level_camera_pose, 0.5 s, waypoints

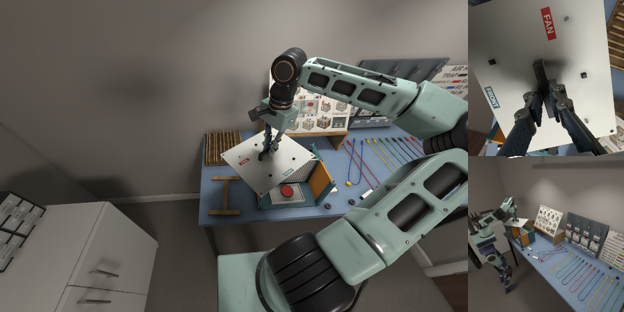R 127 440 421, -1 100 0, -61 -1 79, 13. Base. Head -5 49. Camera 728, 0 75 66, 100 0 0
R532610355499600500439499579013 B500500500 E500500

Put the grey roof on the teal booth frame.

R557615359500600500489500599000 B499499500 E501499
